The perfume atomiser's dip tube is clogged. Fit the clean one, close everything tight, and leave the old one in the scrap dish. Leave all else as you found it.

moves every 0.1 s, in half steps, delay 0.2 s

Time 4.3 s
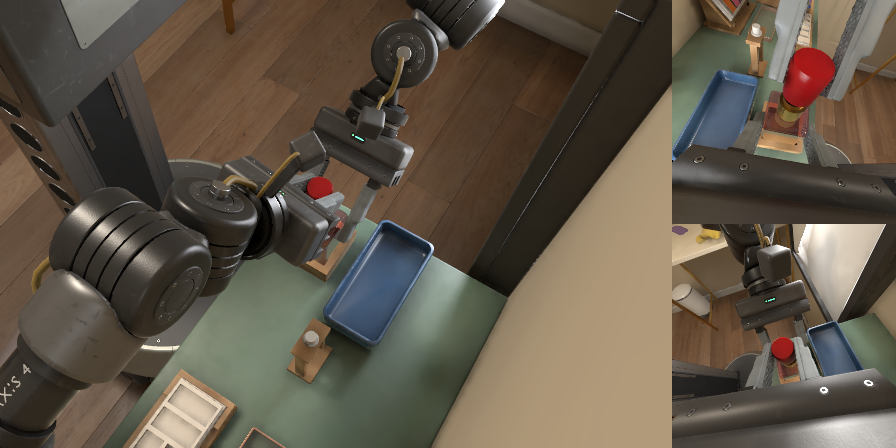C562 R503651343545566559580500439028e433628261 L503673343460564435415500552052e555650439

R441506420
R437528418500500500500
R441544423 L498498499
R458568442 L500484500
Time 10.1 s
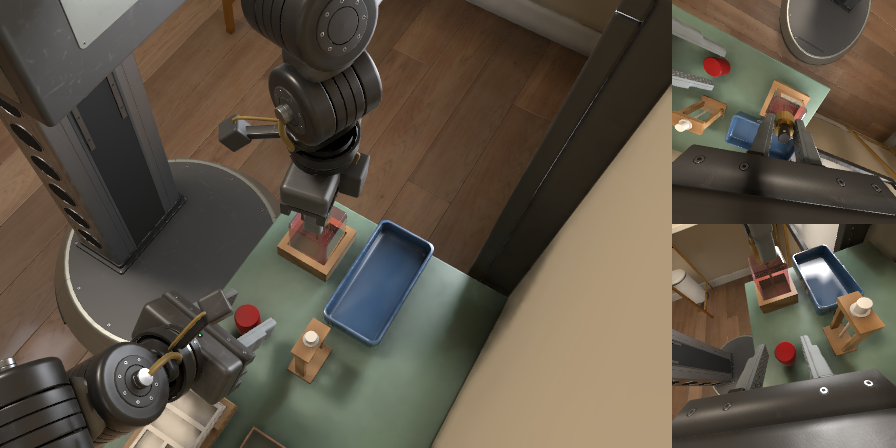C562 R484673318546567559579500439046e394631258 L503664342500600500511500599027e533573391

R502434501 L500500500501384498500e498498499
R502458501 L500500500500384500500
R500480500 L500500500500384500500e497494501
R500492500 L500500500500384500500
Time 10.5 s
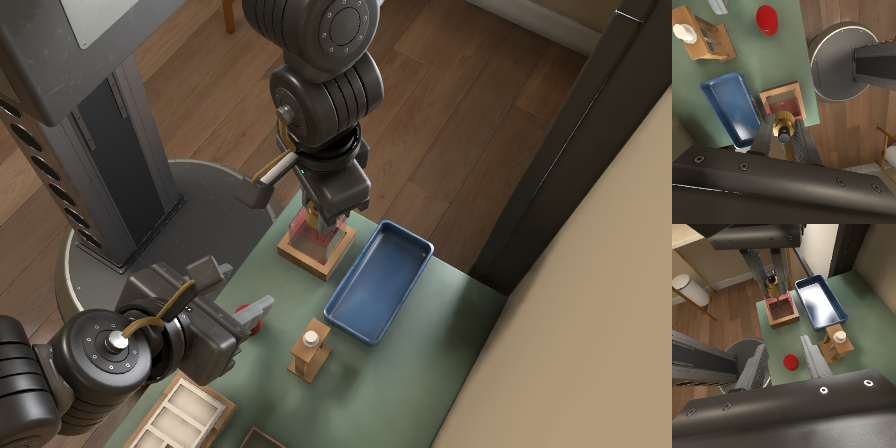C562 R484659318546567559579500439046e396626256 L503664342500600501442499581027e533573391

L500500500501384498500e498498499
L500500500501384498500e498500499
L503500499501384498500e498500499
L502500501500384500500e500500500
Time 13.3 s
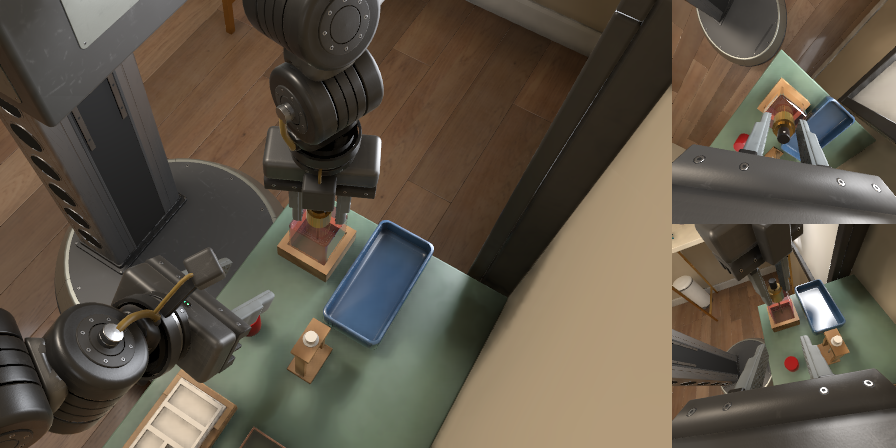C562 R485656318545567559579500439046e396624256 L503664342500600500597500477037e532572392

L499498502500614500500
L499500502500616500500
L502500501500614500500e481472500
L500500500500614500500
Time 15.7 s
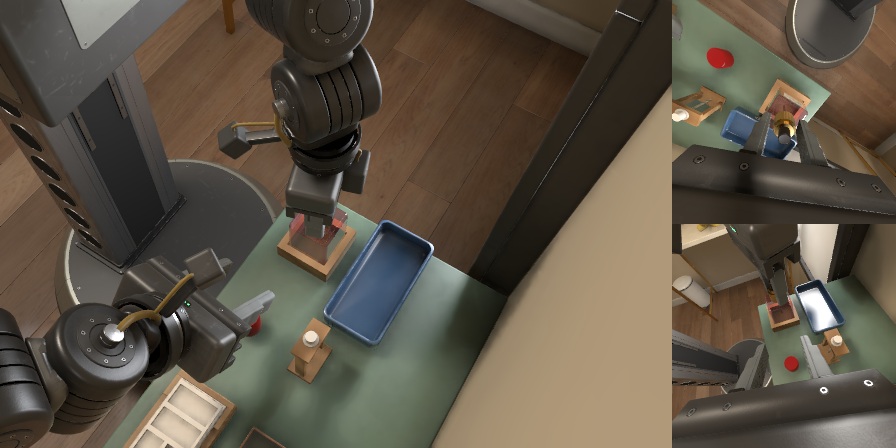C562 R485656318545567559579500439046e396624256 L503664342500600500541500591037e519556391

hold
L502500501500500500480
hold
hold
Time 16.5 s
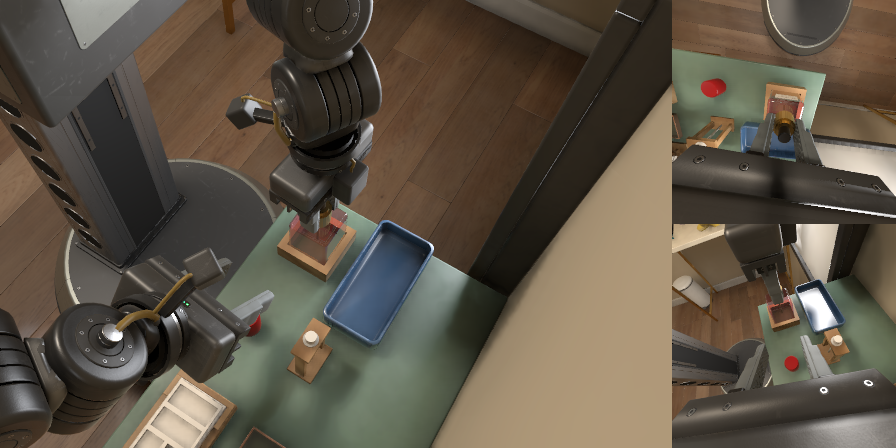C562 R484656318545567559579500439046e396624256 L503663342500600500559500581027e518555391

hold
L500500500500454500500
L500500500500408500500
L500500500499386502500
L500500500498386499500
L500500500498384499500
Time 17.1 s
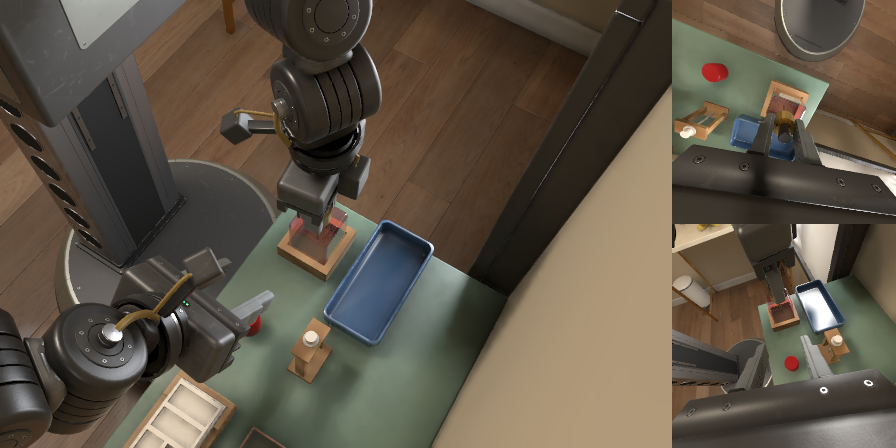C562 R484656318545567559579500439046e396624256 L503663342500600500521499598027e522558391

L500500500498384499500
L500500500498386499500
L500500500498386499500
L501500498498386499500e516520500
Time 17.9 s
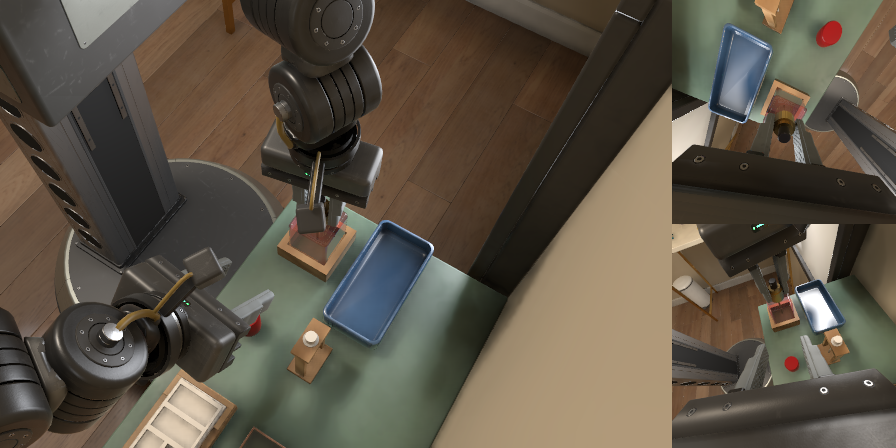C562 R484656318545567559579500439046e396624256 L503663342501600501401500512027e530568391

L501502498498386499500e510520499
L503502499498384499500
L503502499498384499500e500502500
L503502499501384498500
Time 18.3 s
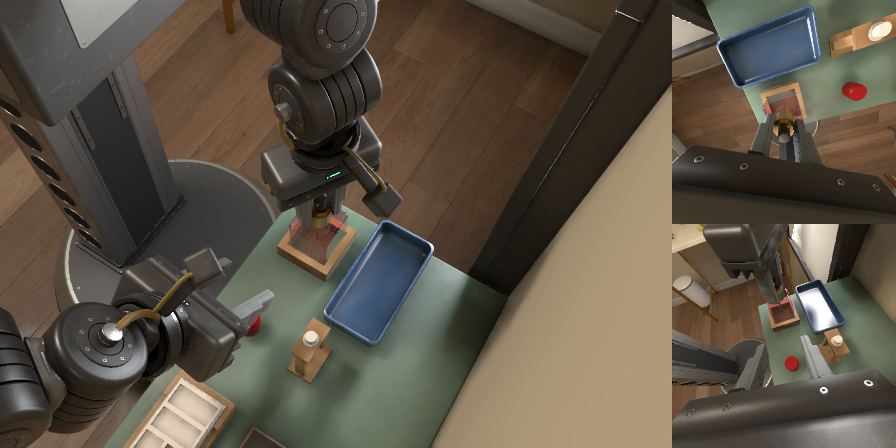C562 R484656318545567559579500439046e396624256 L503663342500600500423500436027e533573391

L503502499501386498500e496494500
L503502499498386499500
L502502501499386497500e498498499
L502502501501384498500e497496498
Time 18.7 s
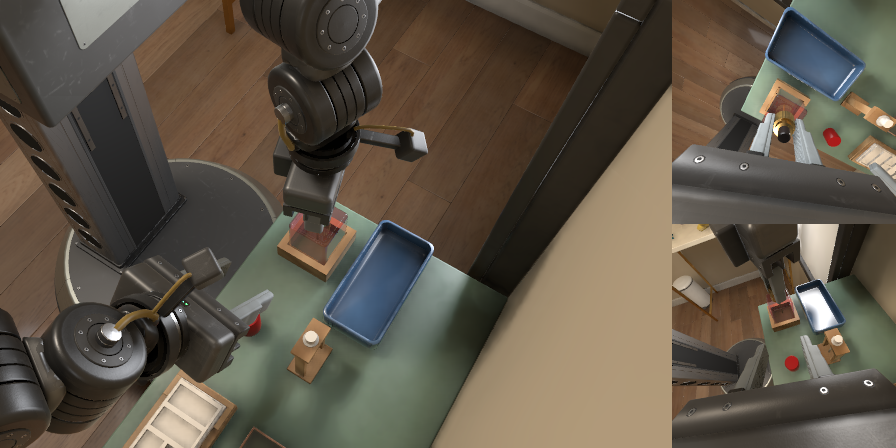C562 R484656318545567559579500439046e396625256 L502663342500600500496500400027e533573391

L502502501500384500500e498498499
L502502501500386500500e499496502
L502502501500386500500
L502502501501386498500e498498499
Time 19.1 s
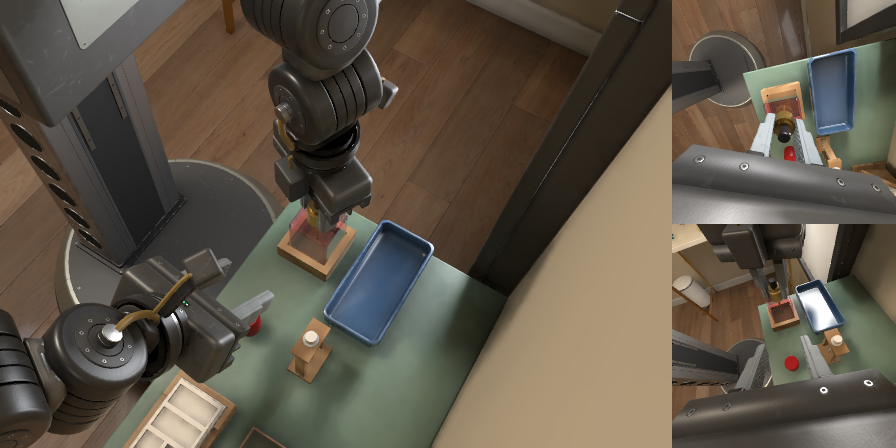C562 R484656318545566559579500439046e396625256 L502663342500600500571500430027e533573391

L502502501500384500500e498498499
L501502503500384500500
L501502503500392500515
R502500501 L502502501500432500510
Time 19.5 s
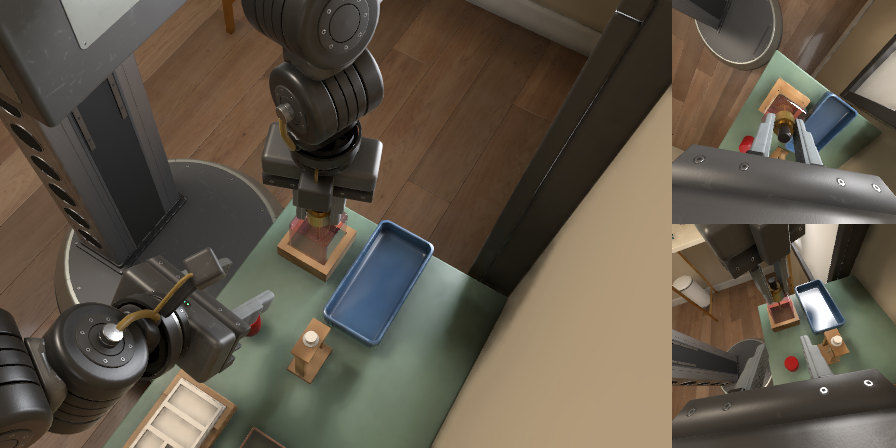C562 R484656318546566559579500439046e396624256 L503663342500600500600500504027e533574392

L502502501500474500500
L499502502
L497500501500508500500
L500500500500546500500
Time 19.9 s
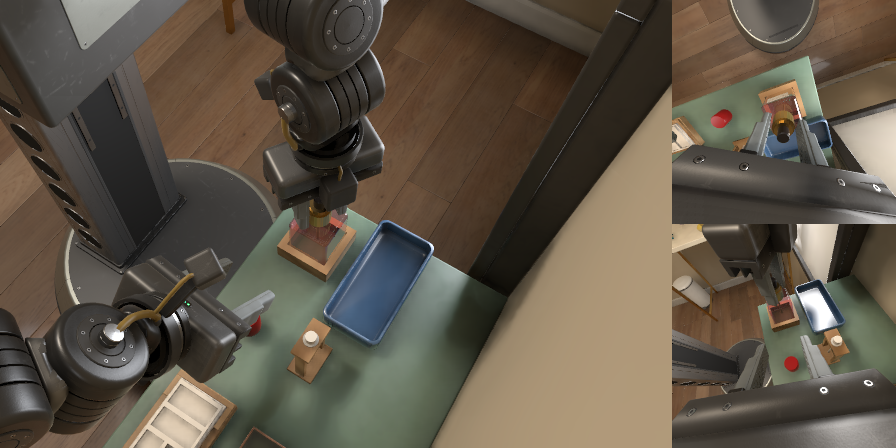C562 R485656318545567559579500439046e397625256 L503663342500600500590500544037e534576391

L500500500500588500500e488476500
L500498500500610500500
L499498502500616500500
L499498502500616500500
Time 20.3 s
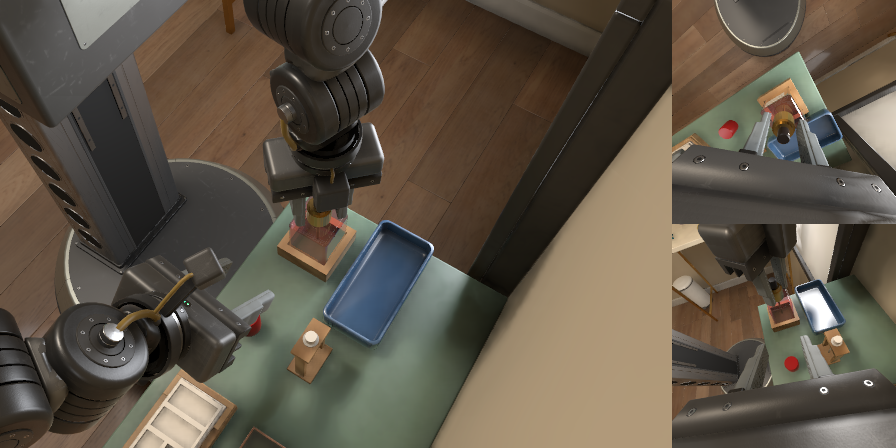C562 R485656318545567559579500439046e397624256 L503663342500600500600500504037e533572392

L500500500501616498500e482474499
L500500500500614500500
L499500502500614500500e481472500
L500500500500614500500
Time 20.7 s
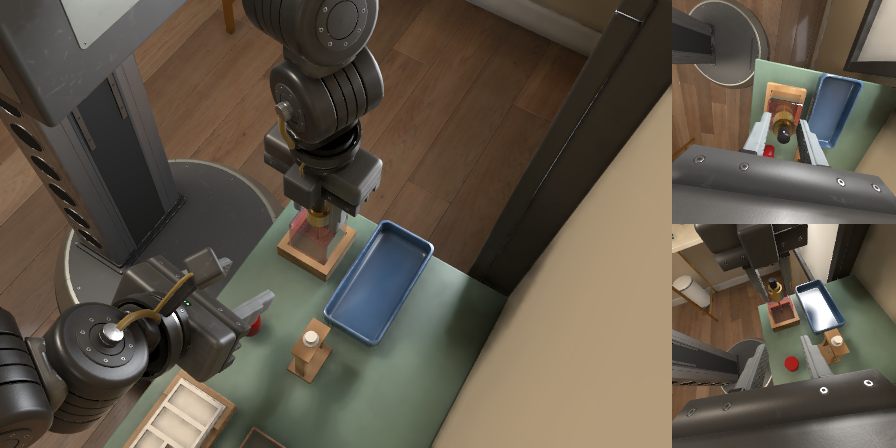C562 R485656318545567559579500439046e397625256 L503663342500600500570500429037e530568392

L500500500500616500500
L500500500500616500500
L502498501500616500500e477472500
L502498501500614500500
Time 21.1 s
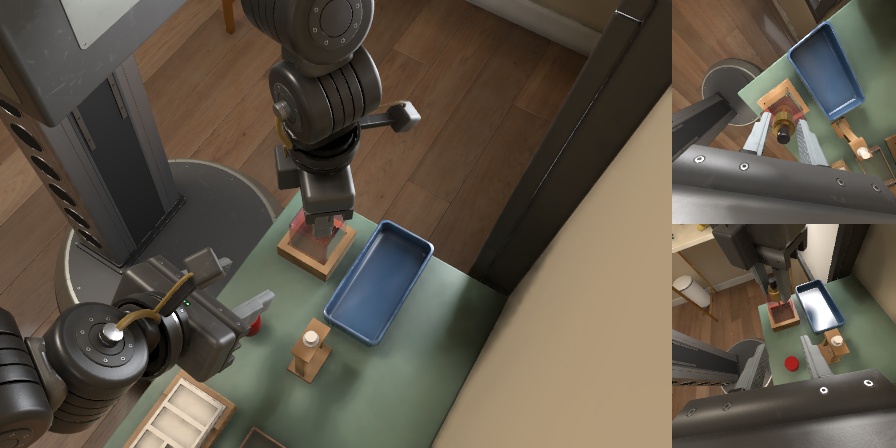C562 R484656318545567559579500439046e397625256 L503663342500600500495500400037e526563392

L500498500500614500500
L499500502500614500500e489490498
L499500502500614500500
L500500500500614500500e500500500
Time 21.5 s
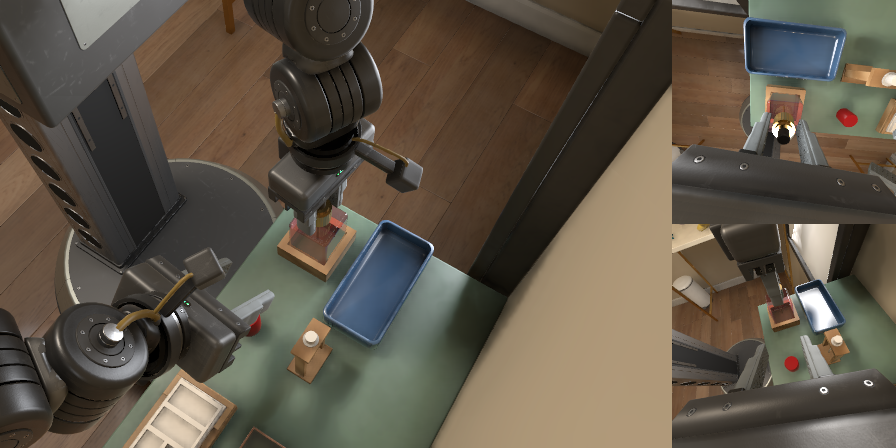C562 R484656318545567559579500439046e397625256 L503663342501600500423501436037e522558392

L500500500500614500500
L500500500500614500500e503504499
L500500500500616500500e503502499
L500500500500614500500e504506500
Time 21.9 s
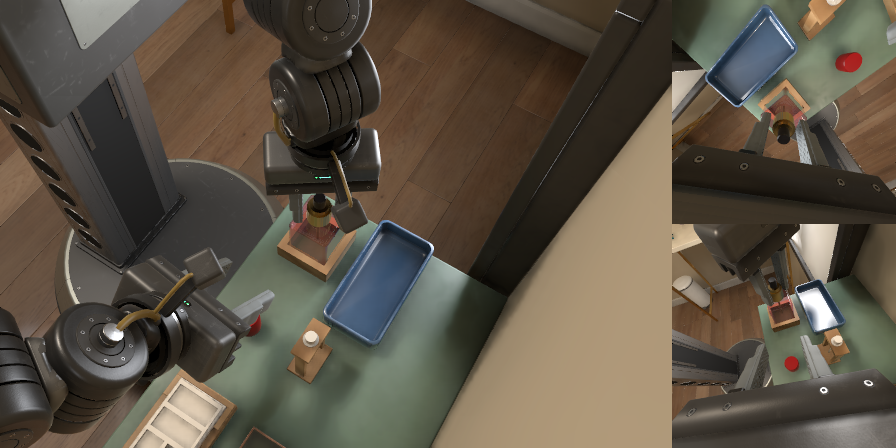C562 R485656318545567559579500439046e397625256 L503663342501600500401501513037e522558392

L502500501500614500500
L500500500502614501500e500500500
L500498500500614500500e501500498
L500500500500616500500e504504500
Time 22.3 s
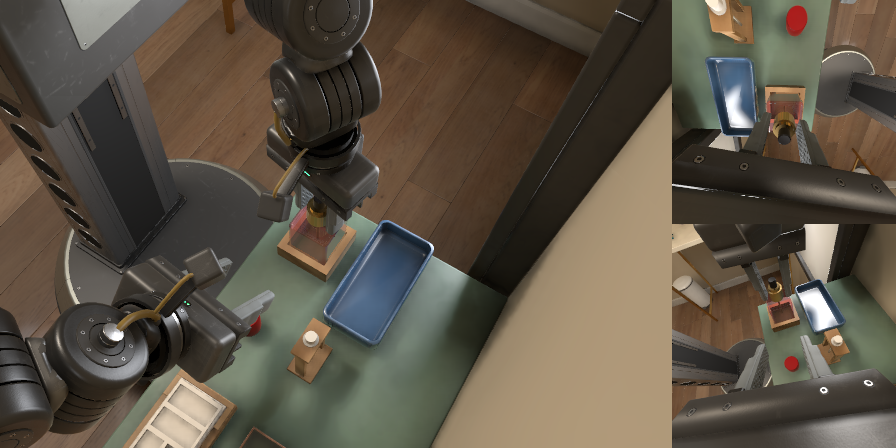C562 R485656318545567559579500439046e397625256 L503663342500600500442500582037e522558392

L502500501500616500500
L499500502500614500500
L499498502500608500500
L499500502501570498500
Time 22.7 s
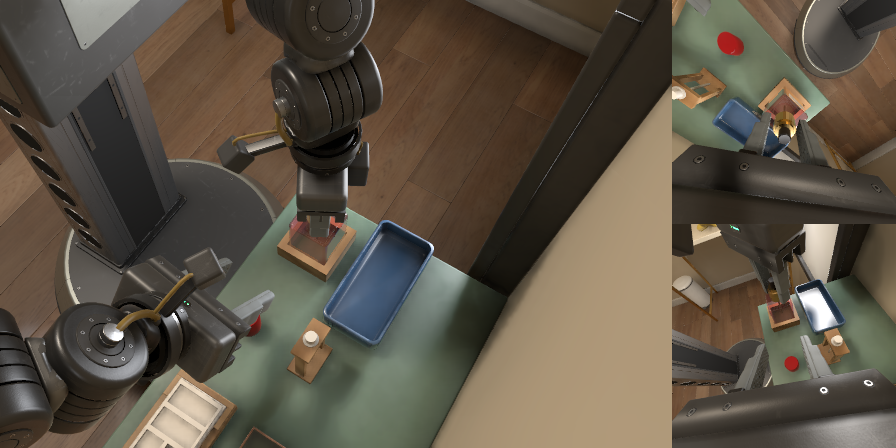C562 R485656318545567559579500439046e397625256 L503663342500600500521500598037e520556392

hold
hold
L500500500500500500480
L500498500
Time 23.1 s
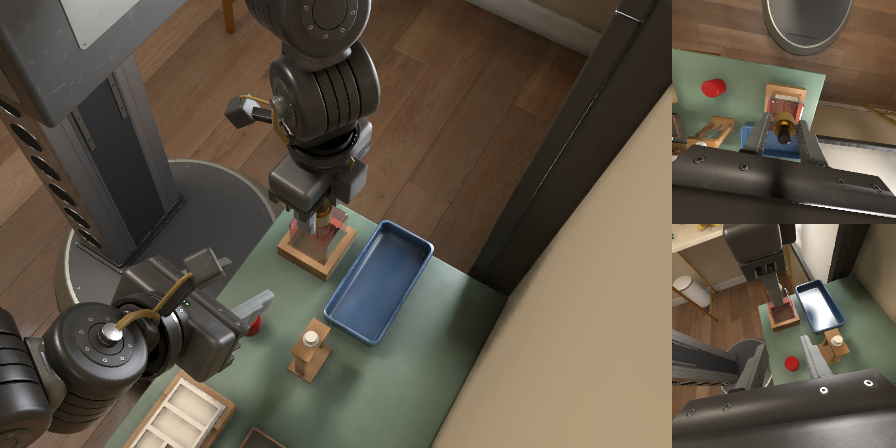C562 R484656318545566559579500439046e397625256 L503663342501600500559500581037e518555391

hold
hold
hold
hold
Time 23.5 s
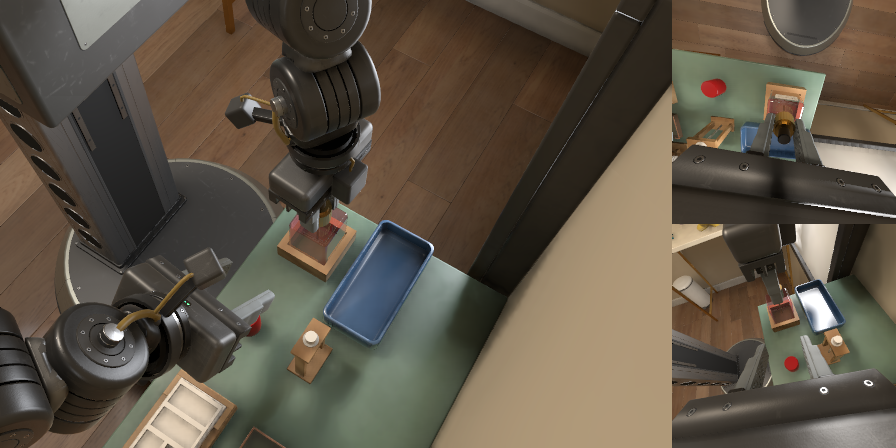C562 R485656318545567559579500439046e397625256 L503663342501600500559500581027e518555391

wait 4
L500496500499454502500
L500496500499408502500
L502498501500386500500
L502498501500386500500
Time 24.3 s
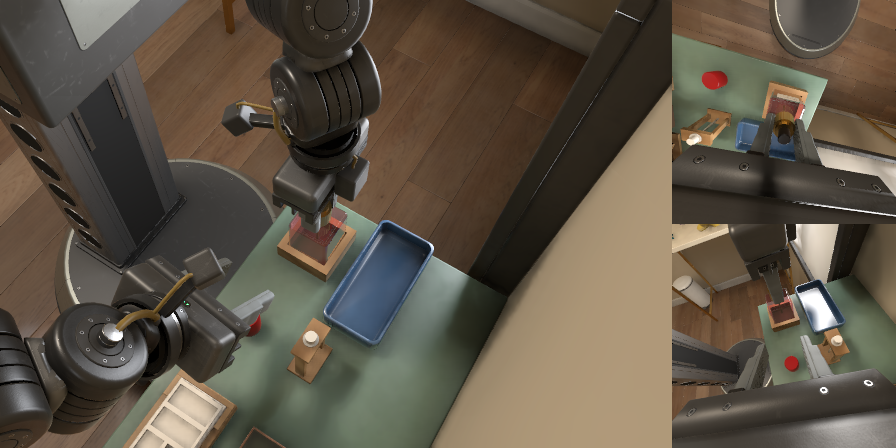C562 R484656318545566559579500439046e397625256 L503663342500600500530500595027e521557392

L500498500498384499500
L500498500498386499500
L500498500498386499500
L500498500498384499500e516518500
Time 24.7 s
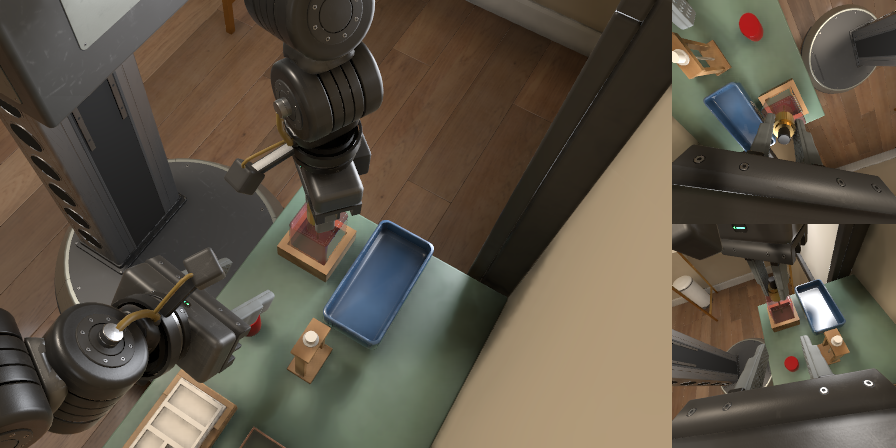C562 R485656318545567559579500439046e397625256 L503663342500600500460500592027e525560392

L500498500498384499500
L501498498498386499500
L503498499498386499500
L503498499498384499500
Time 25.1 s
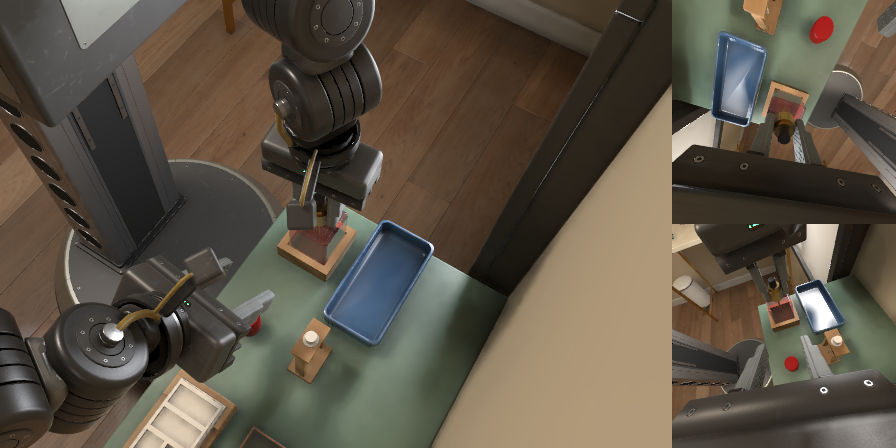C562 R484656318545566559579500439046e396624256 L503663342500600500403500523027e529566392

L502500501498384499500
L502500501499384497500e507518497
L502498501499386497500
L501498498499386497500e497500498
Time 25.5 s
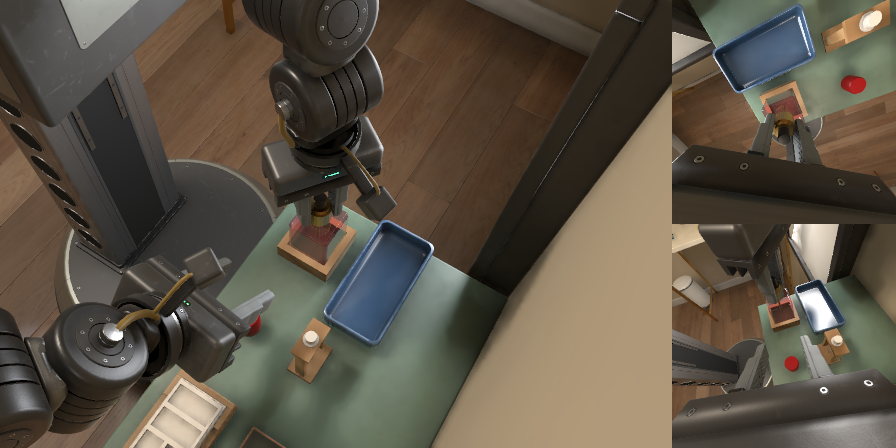C562 R485656318545567559579500439046e396625256 L503663342500600500418500443027e532572392

L502498501500384500500
L502498501498384499500e496494500
L502498501498384499500e496492500
L500498500501386498500e497496498
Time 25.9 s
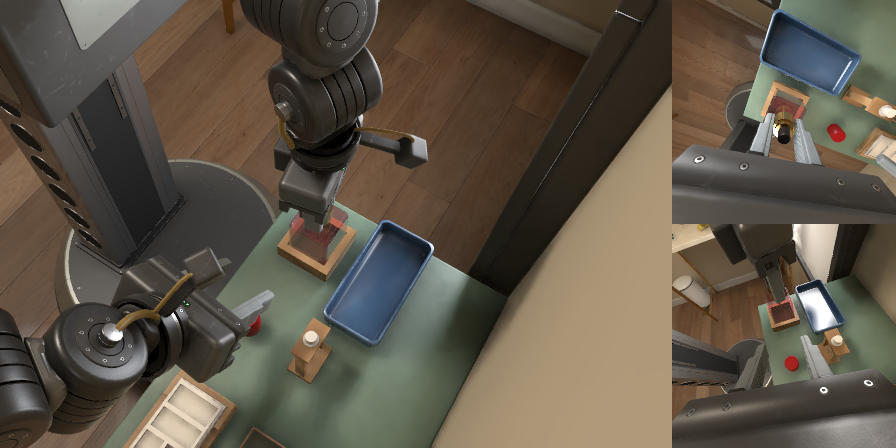C562 R484656318545566559579500439046e397625256 L503663342500600500475500403027e533573391

L500498500500386500500e497496498
L500498500500386500500
L500498500498386499500e497496501
L500498500498386499500
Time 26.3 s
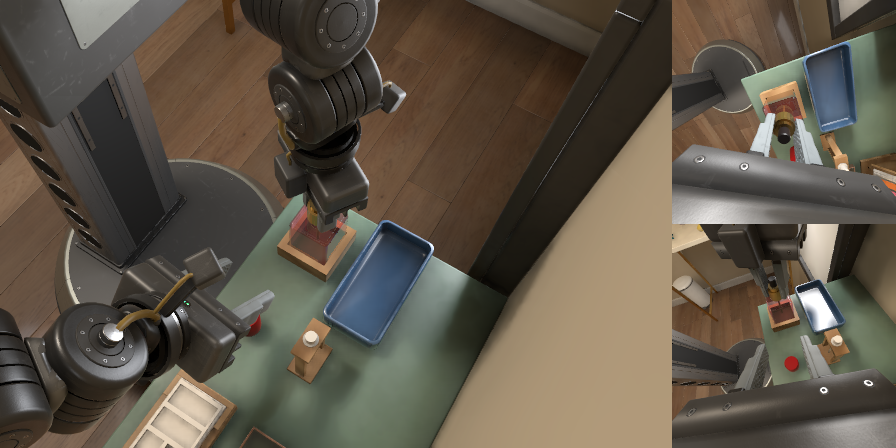C562 R485656318545566559579500439046e397624256 L503663342500600501554500416027e532572391

L502498501498386499500e499496502
L500498500500384500500e499494502
L502498501500384500500
L500498500498392499515
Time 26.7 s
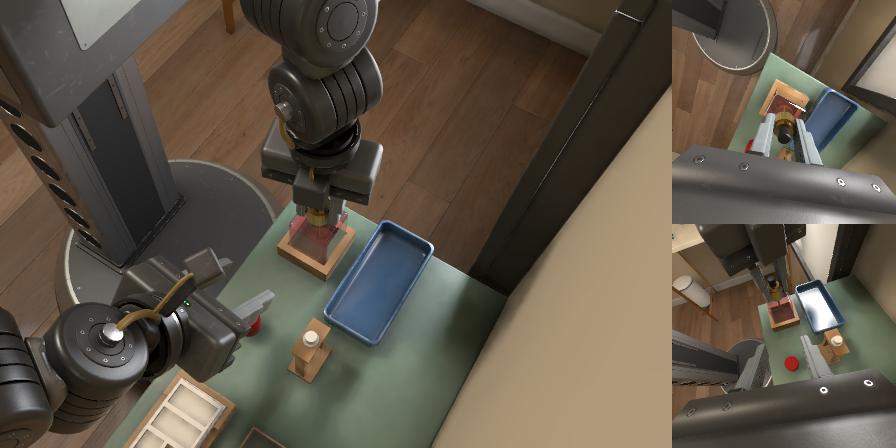C562 R485656318545567559579500439046e397625256 L503663342500600501600500493027e532572392

L502498501498432499510
L502498501500472500500
hold
L498500499
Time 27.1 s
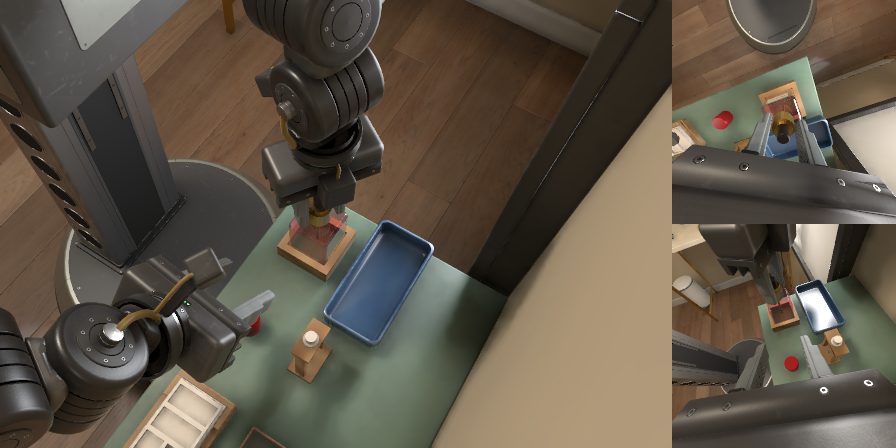C562 R485656318545567559579500439046e397625256 L503662342500600500590500544039e534575392

hold
L500500500500510500500
L499500502500548500500e493484500
L499500502500588500500
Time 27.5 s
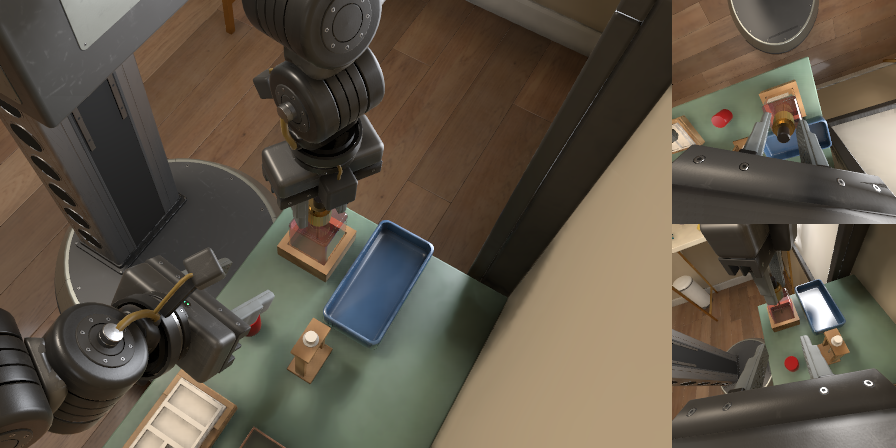C562 R485656318545567559579500439046e397625256 L503662342500600500591500542037e534575391

L499500502500610500500
L502500501500614500500e486472501
L502498501500614500500
L500498500500614500500
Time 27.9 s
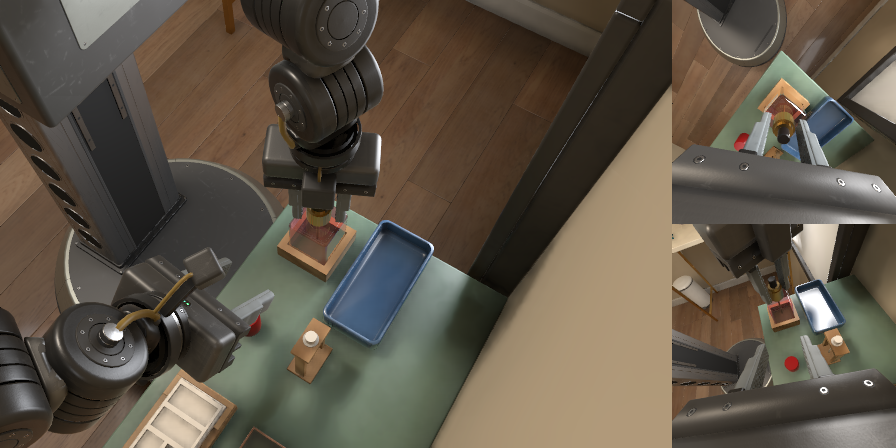C562 R484656318545567559579500439046e397625256 L503663342500600500596500472037e531570392

L500500500500616500500
L500500500501616498500e479472499
L500500500501616498500
L500498500500614500500
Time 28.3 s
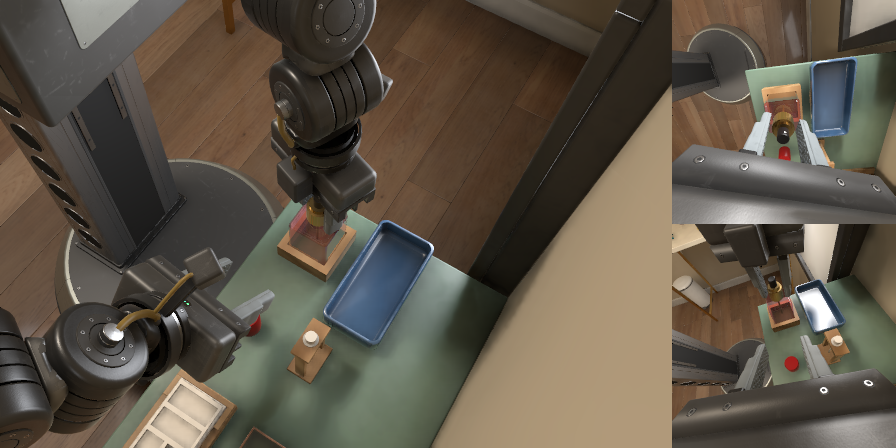C562 R485656318545567559579500439046e397624256 L503663342501600500544500410037e528565392

L500498500500614500500e482474503
L502498501500614500500
L502498501500614500500
L499500502502614501500
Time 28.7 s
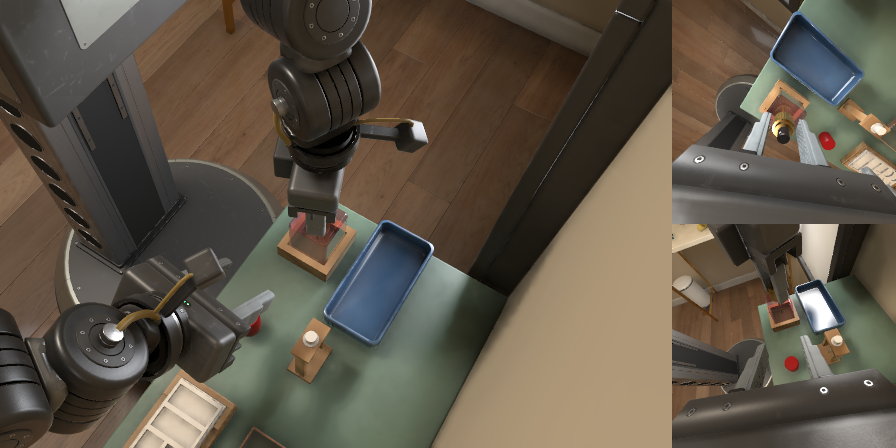C562 R485656318545567559579500439046e397625256 L503662342501600500464500407037e524560392

L499500502502614501500e487488499
L500500500500614500500
L500498500500614500500e500498500
L500498500500614500500e504502500
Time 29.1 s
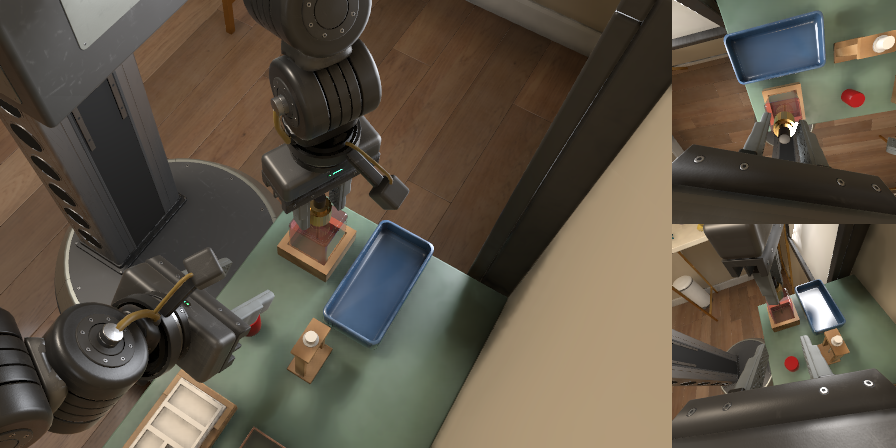C562 R485656318545567559579500439046e397625256 L503662342501600500407501462037e521557392

L500500500500616500500e506506501
L502500501500614500500
L500500500500616500500e502502501
L500498500500616500500
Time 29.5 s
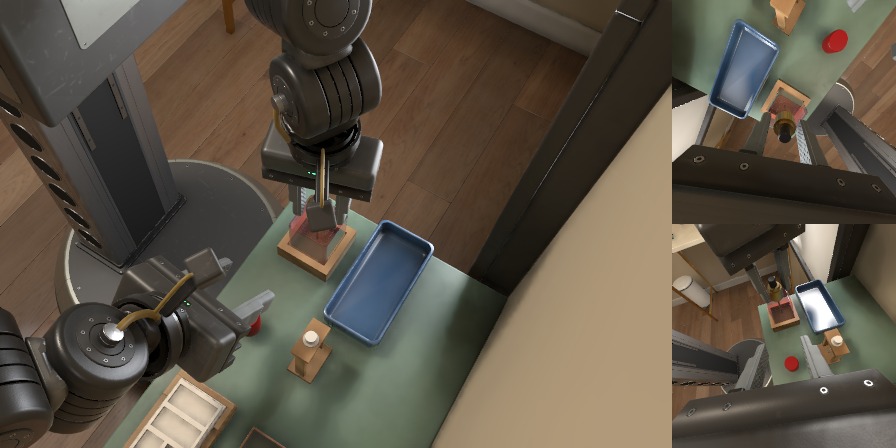C562 R485656318545567559579500439046e397625256 L503662342501600500409501542037e521557392

L500500500500614500500e503504499
L500500500500614500500e501500498
L500500500502614501500e503504499
L502500501501614498500
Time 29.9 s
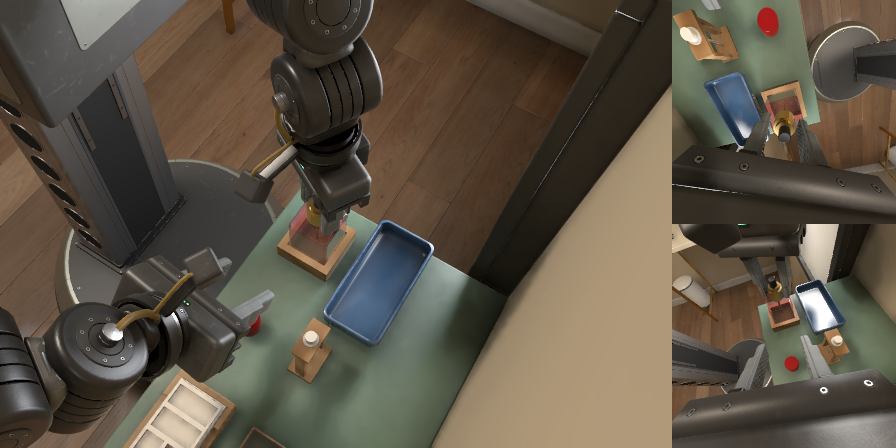C562 R484656318545567559579500439046e397625256 L503662342500600499470501595037e522557392

L499500502500616500500
L499498502500608500500
L499498502500568500500
L500500500500528500500
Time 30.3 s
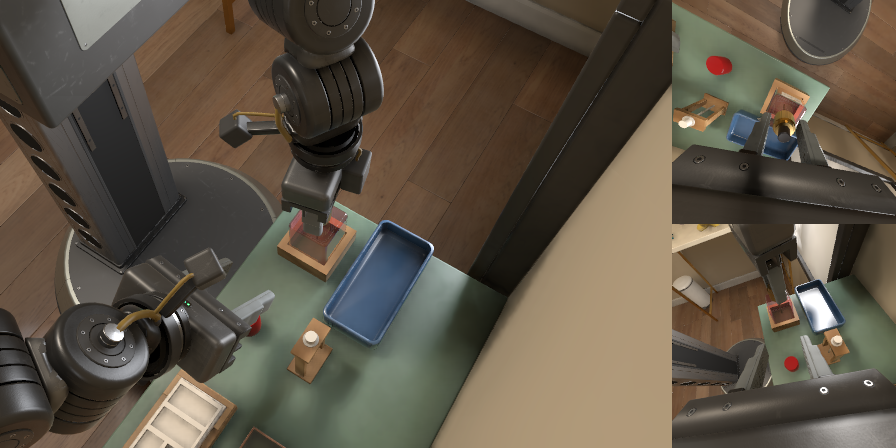C562 R485656318545567559579500439046e397625256 L503662342500600500540500591037e520555392

hold
L500500500500500500480
hold
hold
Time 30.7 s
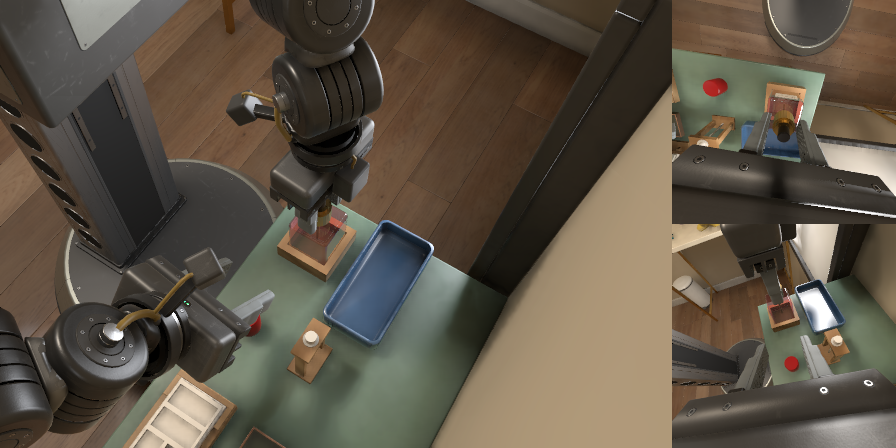C562 R485656318545567559579500439046e397625256 L503662342500600500559500581037e518554392

hold
hold
hold
hold
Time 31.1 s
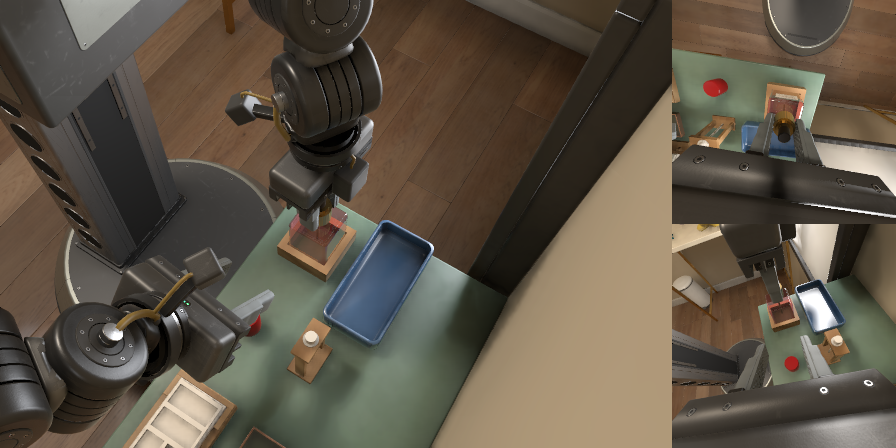C562 R484656318545567559579500439046e397625256 L503662342500600500559500581027e518554392

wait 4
L502502501
hold
hold
L502502501500454500500
L502502501500408500500
L502502501502388501500
L500502500500386500500
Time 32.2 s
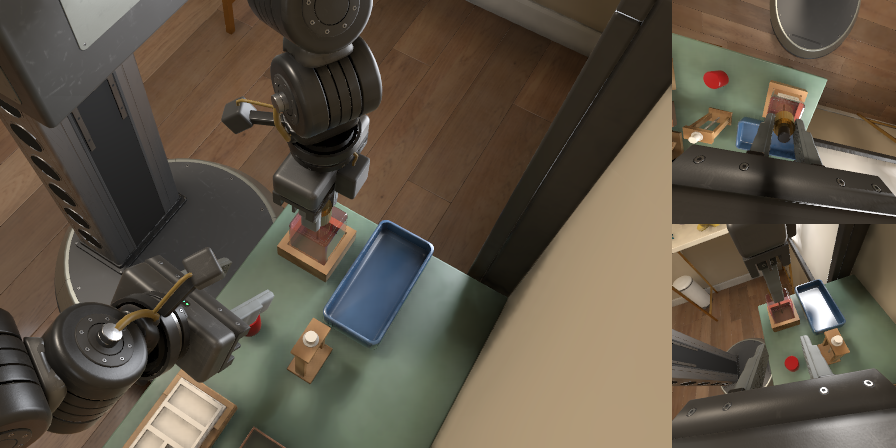C562 R484656318546566559579500439046e397625256 L503662342500600500531500595027e520556392

L500502500500384500500
L500502500499384502500
L500502500499384502500
L500502500500384500500e519522500
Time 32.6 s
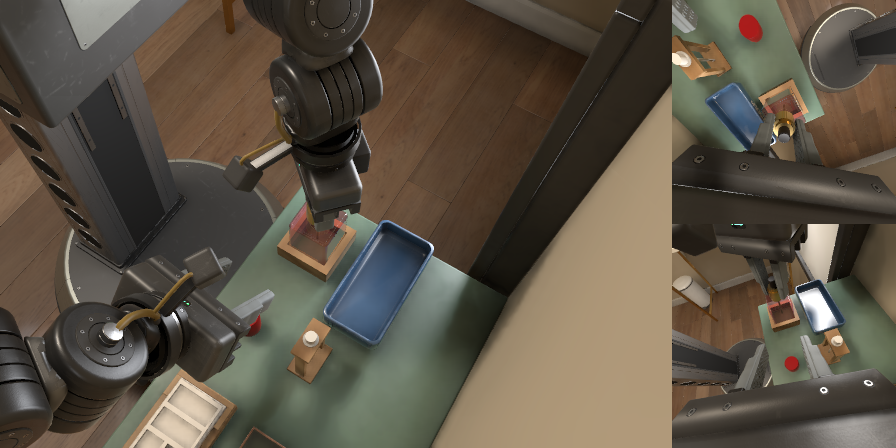C562 R484656318545567559579500439046e397625256 L503662342500600500452500588027e525561392

L500502500500384500500
L500502500500384500500
L501502498499386502500
L501502498499384502500
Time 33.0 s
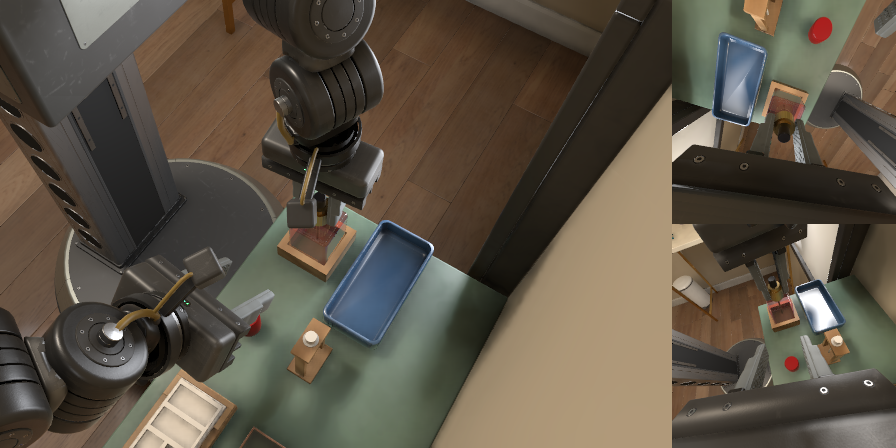C562 R484656318545567559579500439046e397624256 L503662342500600500406500534027e528564392

L500502500500384500500
L500502500500386500500e508518498
L500502500500386500500
L502500501500392500500e505512499
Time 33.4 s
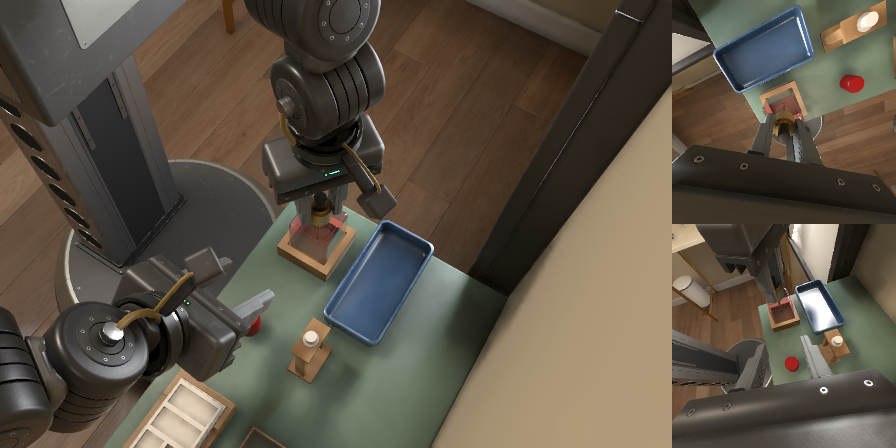C562 R485656318545567559579500439046e397625256 L503662342500600500417499444027e532571392

L502490501500426500500e497494501
L502478501498464499500e492476505
L502458501497486498500e495466513
R501500503500500500481 L504446505494492499500e500460523
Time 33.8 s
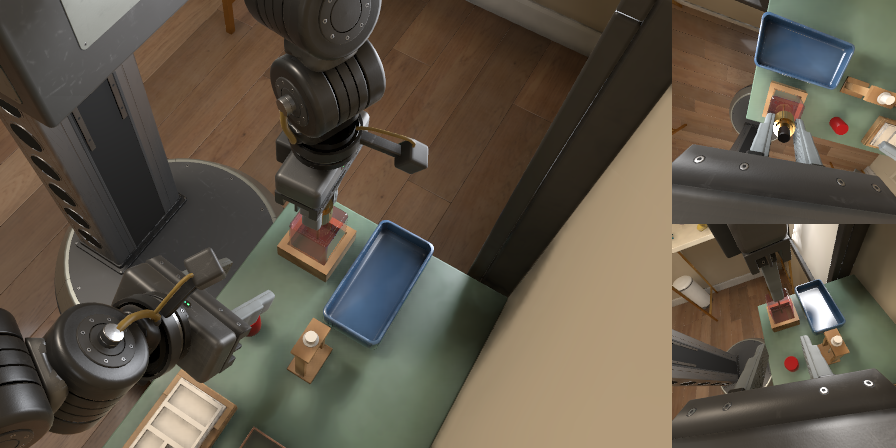C562 R485656318545567559579500439046e397625256 L503661342500600499457499410027e533572392

R509500512 L507454511490504497500e511464532
R520498526 L510472515484520495500
R535496547501500498500 L513486517481530493500
R549496566 L513492517481532493500
